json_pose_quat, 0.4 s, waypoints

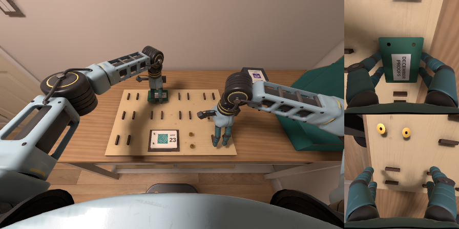R 362 -174 85, 0 0 -100, 99 14 0, 112, tips 19 -65 131, 19 65 131, -19 66 131, -19 -66 131. L 590 78 38, 0 0 -100, 100 3 0, 75, tips 19 45 131, 19 -47 131, -19 -46 131, -19 46 131. Base. Head 0 56. Camera 125 -1 539, 56 0 -83, 0 -100 0
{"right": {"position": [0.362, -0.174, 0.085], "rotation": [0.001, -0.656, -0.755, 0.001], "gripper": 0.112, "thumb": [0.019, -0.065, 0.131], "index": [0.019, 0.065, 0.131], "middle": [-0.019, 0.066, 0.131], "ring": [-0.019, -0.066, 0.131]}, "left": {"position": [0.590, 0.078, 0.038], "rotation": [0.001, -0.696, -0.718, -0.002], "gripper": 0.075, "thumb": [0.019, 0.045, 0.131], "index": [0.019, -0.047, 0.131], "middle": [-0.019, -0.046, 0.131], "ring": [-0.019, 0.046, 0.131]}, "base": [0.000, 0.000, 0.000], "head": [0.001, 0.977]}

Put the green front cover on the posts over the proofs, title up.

{"right": {"rotation": [0.000, -0.657, -0.754, 0.001], "thumb": [0.019, -0.066, 0.131], "index": [0.019, 0.066, 0.131]}, "left": {"position": [0.587, 0.077, 0.057], "gripper": 0.058, "thumb": [0.019, 0.034, 0.131], "index": [0.019, -0.032, 0.131], "middle": [-0.019, -0.032, 0.131], "ring": [-0.019, 0.032, 0.131]}}
